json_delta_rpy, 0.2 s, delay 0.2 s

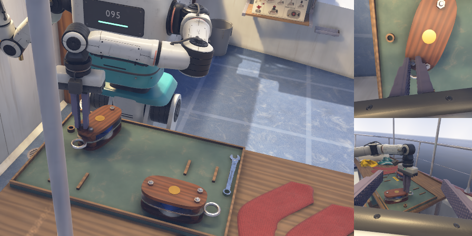R 252 -279 332, 60 80 -7, 79 -60 -7, 128. L 448 28 87, 0 0 -100, -18 98 0, 12. Base. Camera 1278 471 770, -80 -17 -58, -26 96 8

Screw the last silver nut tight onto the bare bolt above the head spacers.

{"left": {"position": {"x": 0.0, "y": 0.1, "z": -2.1}, "rotation": {"roll": 0.0, "pitch": -0.1, "yaw": -11.3}, "grip": 0.05}}
